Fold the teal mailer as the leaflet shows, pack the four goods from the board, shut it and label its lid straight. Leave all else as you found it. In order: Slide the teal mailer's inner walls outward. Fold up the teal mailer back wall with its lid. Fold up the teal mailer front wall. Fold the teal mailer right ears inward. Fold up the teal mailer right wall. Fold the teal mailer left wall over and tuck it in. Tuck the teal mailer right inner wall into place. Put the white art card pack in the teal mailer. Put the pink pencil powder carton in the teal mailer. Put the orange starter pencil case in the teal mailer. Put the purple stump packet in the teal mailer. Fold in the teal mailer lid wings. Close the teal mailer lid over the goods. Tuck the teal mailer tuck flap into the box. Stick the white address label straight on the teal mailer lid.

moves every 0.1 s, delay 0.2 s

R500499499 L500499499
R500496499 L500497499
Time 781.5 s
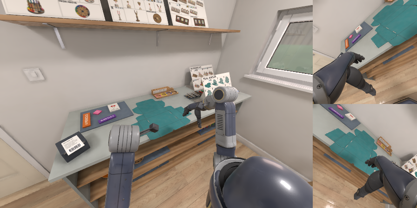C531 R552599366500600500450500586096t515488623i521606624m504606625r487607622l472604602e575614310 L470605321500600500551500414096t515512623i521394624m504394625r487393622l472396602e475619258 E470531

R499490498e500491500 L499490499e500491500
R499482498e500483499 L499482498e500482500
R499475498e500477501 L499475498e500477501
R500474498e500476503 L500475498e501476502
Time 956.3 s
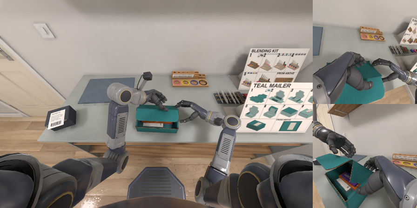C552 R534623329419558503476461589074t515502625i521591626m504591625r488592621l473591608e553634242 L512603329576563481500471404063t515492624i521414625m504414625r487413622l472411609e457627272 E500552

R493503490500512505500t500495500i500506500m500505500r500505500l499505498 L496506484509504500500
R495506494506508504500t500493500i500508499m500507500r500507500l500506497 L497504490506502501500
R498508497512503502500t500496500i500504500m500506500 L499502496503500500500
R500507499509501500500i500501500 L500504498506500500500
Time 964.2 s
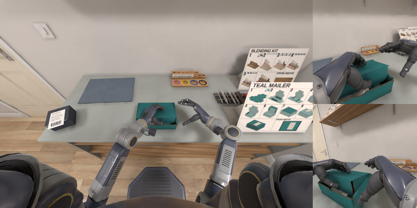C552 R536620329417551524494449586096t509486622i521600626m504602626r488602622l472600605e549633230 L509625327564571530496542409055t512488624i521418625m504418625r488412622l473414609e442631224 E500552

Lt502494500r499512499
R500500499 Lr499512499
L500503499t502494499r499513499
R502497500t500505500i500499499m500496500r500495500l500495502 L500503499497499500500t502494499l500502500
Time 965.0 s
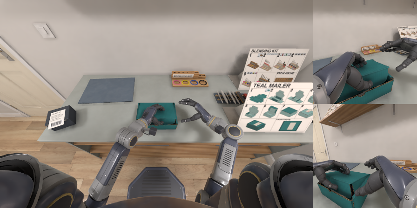C552 R539616330417550524494449586079t515500625i520593627m504594626r488594622l473592608e550633235 L510625327563573527497537407057t515490624i521418625m504418625r487415622l473416610e443632228 E500552

R510486503t500505500i500489500m500495500r500495500 L500501499485497502500l500499500
Rt500503500m500495500r500496500l500496500 L500502498486497502500t501495500i500495500m500495500r499509499l500493499
Rt500499500i501500500m500499500 L500506492486498502500t501502501i500490500m500490500r498502500l501492499
Rt501505500i501500500m500497500 L500510487488499501500t500499500i500496500m500496500r498503500l500496500
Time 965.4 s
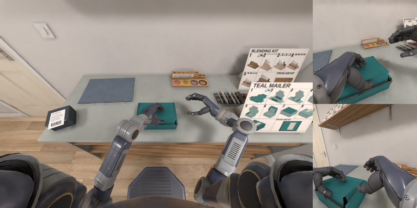C552 R545609332417551524494449586058t515511625i520584625m504583626r488583622l472586610e552634242 L510624327560578516499521402057t515490624i521418625m504418625r488418621l472417610e445633235 E500552

Rt500503500i500499500m500499500 L500513488496500500500t499508500i500495500m500495500r499498500l500497499
Rt500504500i500496500m500498500 L500515491502500499500i500499500m500499500r499497501
Rt500510499i500492499m500496499 L500515495r500495501
Rt500499500i500499500m500500499 L500516497497500500500t500503500r499496501
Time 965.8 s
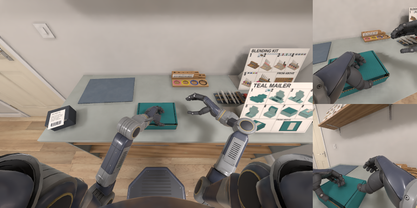C552 R545609332417550524494449586053t515514625i521582626m504581626r488581622l473583610e552634242 L510627323559581507500509400065t516491625i521411625m504411625r487419621l473410609e446633237 E500552

Ri500502500m500501500 L501515499r498495501
L502509499r497495502
Rt500498500 L503490494r496493502
L502469491
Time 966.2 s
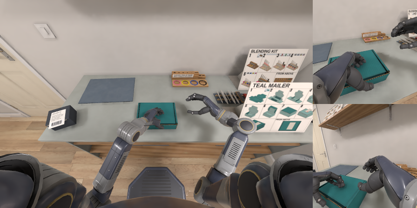C552 R545609332417550524494449586049t515515624i521579625m504580625r488581622l473583610e553634243 L509629323559580511501513401072t515497625i521410625m504410625r491415620l473409609e445633234 E500552

L501456492r498497500
L500461492r500500499
L500477495r501501500
Lr501501500
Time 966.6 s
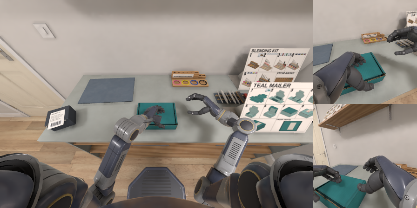C552 R545609332417550524494449586052t515513625i521580625m504580625r488581622l473583610e552634242 L510618319559581508501509400072t515497625i521410625m504410625r487408622l473409609e447634241 E500552

L500499499
hold
hold
hold
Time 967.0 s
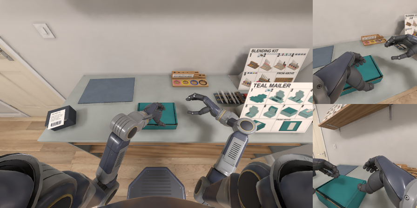C552 R545609332417550524494449586052t515513625i521580625m504580625r488581622l473583610e552634242 L510612318559580507501509400073t515497625i521410625m504410625r488409622l473409608e449634247 E500552

R499499498 L499499499
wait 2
L500499499
B499503502
B496510506
B492519511
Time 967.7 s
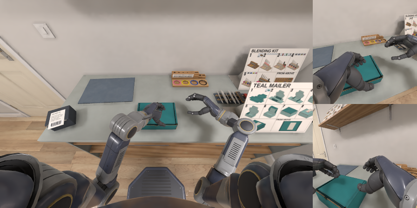C552 R545609331417550524494449586052t515513625i521580625m504580625r488581622l473583610e552634242 L510612318559580507501509400073t515497625i521410625m504410625r488409622l473409608e448634247 E500552

B489529516
R496498497 B485537521
B481545526
B479551530
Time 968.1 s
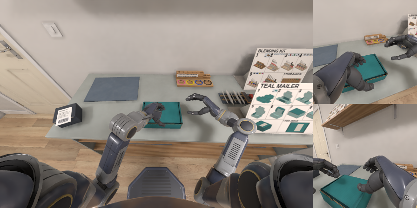C552 R544609331417550524494449586052t515513625i521580625m504580625r488581622l473583610e551634241 L509612317559581507500509400073t515497625i521410625m504410625r488409622l473409608e447634246 E500552

B477556532
B475559534
B474561536
B474561536
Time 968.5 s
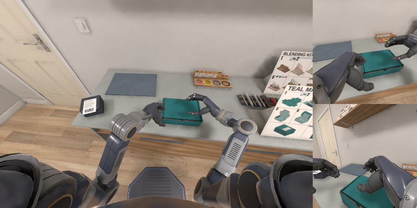C552 R545609331417550524494449586052t515513625i521580625m504580625r488581622l473583610e552634241 L509612318559580507501509400073t515497625i521410625m504410625r488409622l473409608e448634246 E500552

B474560535
B475558534
B477554532
B480549529
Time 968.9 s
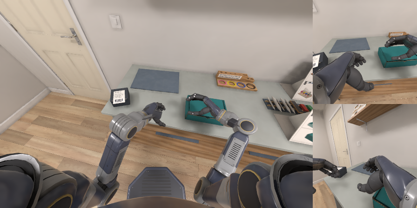C552 R545608331417551524494449586052t515513625i521580625m504580625r488581622l473583610e553634241 L510612318559580507501509400073t515497625i521410625m504410625r488409622l473409608e449634247 E500552

B483542525
B486534520
B489526515
B493517509
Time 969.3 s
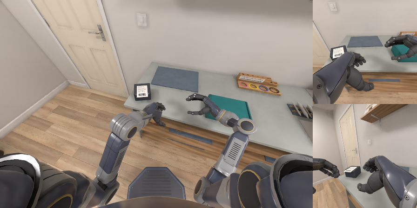C552 R545608331417551524494449586052t515513625i521580625m504580625r488581622l473583610e553634242 L510612318559580507501509400073t515497625i521410625m504410625r488409622l473409608e450634247 E500552

B497507504
hold
hold
hold
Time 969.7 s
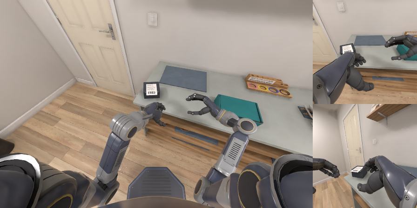C552 R545608332417551524494449586052t515513625i521580625m504580625r488581622l473583610e554634242 L510612318559580507501509400073t515497625i521410625m504410625r488409622l473409608e450634248 E500552

hold
hold
hold
L500500499
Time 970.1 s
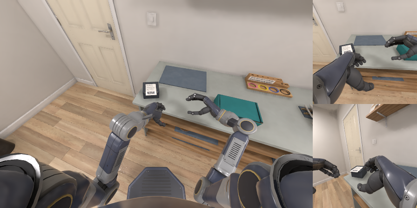C552 R545609331417550524494449586052t515513625i521580625m504580625r488581622l473583610e552634242 L510612318559580507501509400073t515497625i521410625m504410625r488409622l473409608e449634247 E500552

hold
hold
L492499513508496507500
L486499527517492513500t500496500i500504500m500504500r500504500l500505501
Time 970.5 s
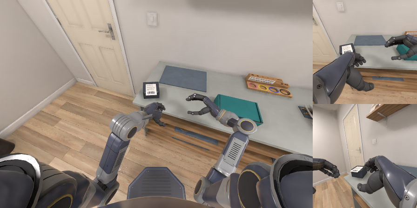C552 R545609331417550524494449586052t515513625i521580625m504580625r488581622l473583610e552634242 L510612318559580507501509400073t515497625i521410625m504410625r488409622l473409608e449634247 E500552

L485500532520491515500i500505500m500505500r500505500l500505501
L484503532519491516500t500492500i500509500m500508500r500508500l499508500
L485506532520491516500t500489500i500511500m500511500r500511500l499506499
L487509532520491516500t500489500i500508500m500512500r500512500
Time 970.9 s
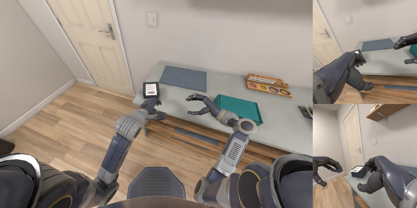C552 R545609331417550524494449586052t515513625i521580625m504580625r488581622l473583610e552634242 L505612328544585528507528404067t515495625i521413625m504413625r488412622l474415610e449634246 E500552

L488513532520490516500t500490500i500505500m500505500r500505500
L489515532520490515500t500497500i500505500m500504500r500505500l500504500
L491518532520491515500t500497500
L492517529519492515500i500502500
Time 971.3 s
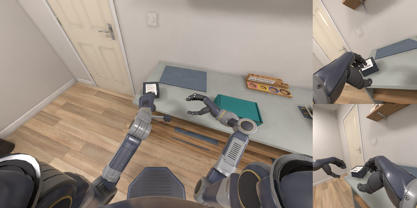C552 R545609331417550524494449586052t515513625i521580625m504580625r488581622l473583610e552634242 L498616344517580557509557418043t515482625i521423625m504425625r488424622l473421609e447634243 E500552

L496510517512495509500t500491498i500504499m500504499
L498503505t500497500i500502500m500501500
Lt500501500i500499500
L499500499500500500500i500498500
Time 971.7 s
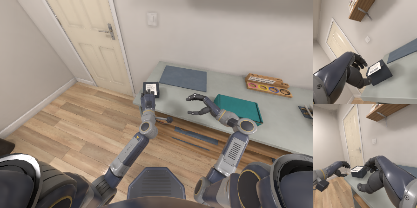C552 R545609331417550524494449586052t515513625i521580625m504580625r488581622l473583610e552634241 L494622357496564576504577436032t515476624i521429625m504429625r488427622l473425610e447634243 E500552

L499501500i500499500
L498508508
L498516516
L498518521
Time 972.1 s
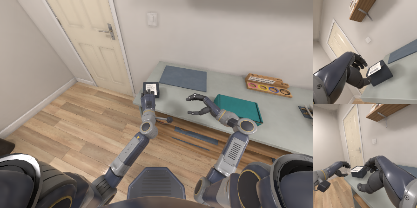C552 R545609331417550524494449586052t515513625i521580625m504580625r488581622l473583610e552634242 L494623357496564577504577436036t515479624i521427625m504428625r488427622l473425610e448634244 E500552

L497516523
L497511524
L498505525
L498500521
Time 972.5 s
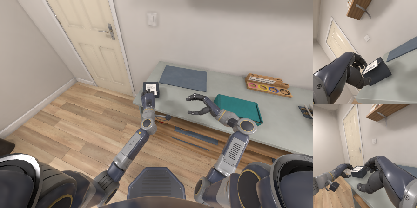C552 R545609331417550524494449586052t515513625i521580625m504580625r488581622l473583610e552634241 L493630367496564576504577436036t515479624i521428625m504428625r488427622l473425610e450633250 E500552

L498499515
L499498507
hold
hold
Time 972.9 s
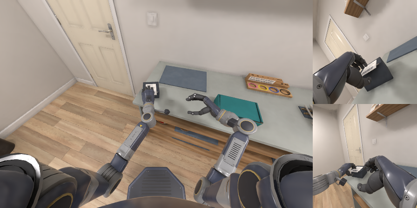C552 R545609331417550524494449586052t515513625i521580625m504580625r488581622l473583610e552634241 L492631376496564576504577436036t515479624i521428625m504428625r488427622l473425610e451633255 E500552

Lt500496500i500503500m500504500r500504500l500503500
Lt500495500i500504500m500505500r500505500l500504500
Li500504500m500505500r500505500l500504500
Lt500496500i500504500m500505500r500505500l500504500
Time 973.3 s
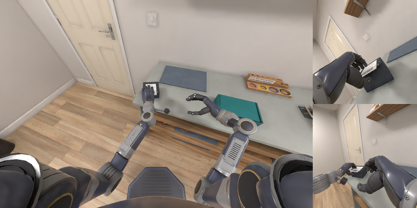C552 R545609331417550524494449586052t515513625i521580625m504580625r488581622l473583610e552634241 L492631376496564576504577436035t515478624i521428625m504429625r488428622l473426610e451633255 E500552

Lt500496500i500504500m500505500r500505500l500505500
Li500504500m500505500r500505500l500505500
Lt500496500i500504500m500505500r500505500l500506500
Lt500496500i500504500m500505500r500505500l500506500
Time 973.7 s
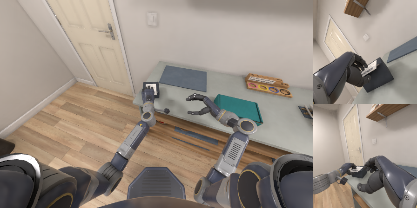C552 R545609331417550524494449586052t515513625i521580625m504580625r488581622l473583610e552634241 L492631376496564576504577436021t515472624i521434625m504437625r488436622l472432610e451633255 E500552

Lt499496500i500504500m500505500r500505500l500506500
Lt499496500i500504500m500506500r500505500l500506500
Lt500496500i500505500m500506500r500505500l500506500
Lt500496500i500505500m500506500r500506500l500506500
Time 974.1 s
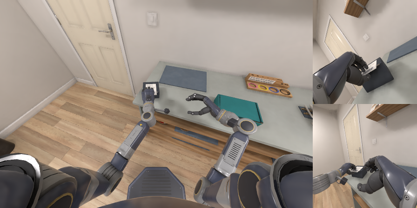C552 R545609331417550524494449586052t515513625i521580625m504580625r488581622l473583610e552634241 L492631376496564576504577436012t515468624i521439625m504442626r488441622l472439610e451633255 E500552

Lt501500500i500505500m500501499
Lt500501500i500505500
Li500505500
Lt501492498i500501499m500505499r500503500l500503500
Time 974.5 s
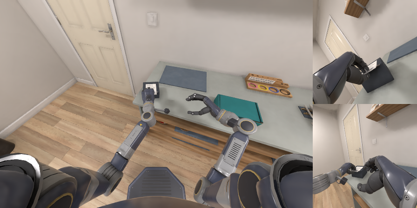C552 R545609331417550524494449586052t515513625i521580625m504580625r488581622l473583610e552634242 L492631376496564577504577436006t515466625i521445625m504445627r488448622l472446610e451633255 E500552

Lt501488497i499501498
hold
L500499495t501492498i500502499m500505498r501504498
L500496490m500506497r501505498
